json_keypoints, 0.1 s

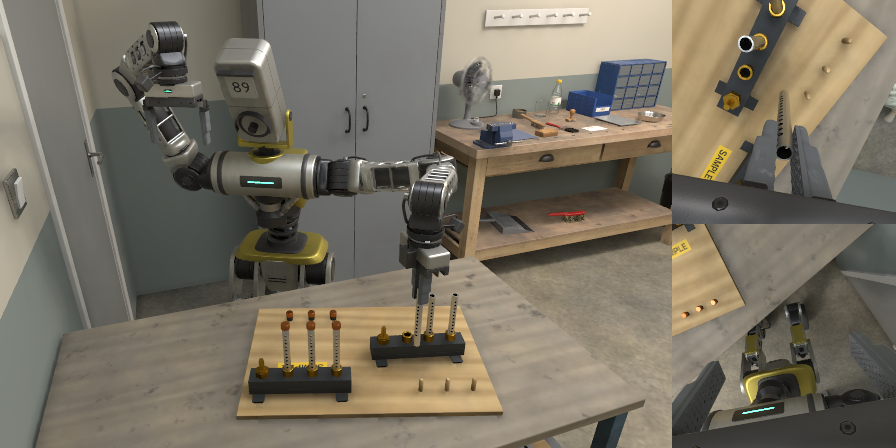R 324 -108 473, 0 0 -100, 0 -100 0, 110. L 485 434 216, 1 0 -100, 87 49 1, 13. Base. Camera 1322 394 770, -89 -14 -43, -15 99 -1
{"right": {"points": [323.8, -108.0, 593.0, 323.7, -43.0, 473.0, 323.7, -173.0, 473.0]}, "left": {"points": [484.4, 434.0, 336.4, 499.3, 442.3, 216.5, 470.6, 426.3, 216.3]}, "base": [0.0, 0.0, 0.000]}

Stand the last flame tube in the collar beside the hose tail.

{"right": {"points": [323.7, -108.2, 593.0, 323.7, -43.1, 473.0, 323.8, -173.1, 473.0]}, "left": {"points": [447.4, 422.1, 342.7, 453.7, 429.4, 222.7, 440.1, 414.5, 222.8]}}
